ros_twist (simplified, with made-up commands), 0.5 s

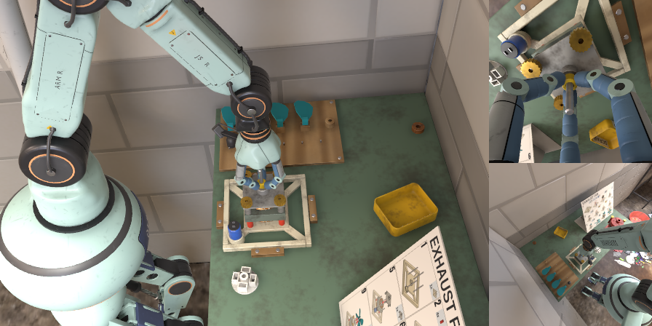R 340 -68 110, 0 0 -100, 97 26 0, 12, tips 0 -15 145, 12 7 146, -12 6 146. Base. Camera 215 -779 1035, 8 64 -77, 96 -25 -10

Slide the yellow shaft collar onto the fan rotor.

twist: {linear: {x: 0.000, y: 0.000, z: 0.000}, angular: {x: 0.00, y: 0.00, z: 0.00}}
gripper: {position: 0.000}
thumb: {thumb_x: 0.000, thumb_y: -0.010, thumb_z: 0.004}
index: {index_x: 0.010, index_y: 0.008, index_z: 0.006}
middle: {middle_x: -0.010, middle_y: 0.007, middle_z: 0.006}
cmd_vel: {linear: {x: 0.000, y: 0.000}, angular: {z: 0.000}}
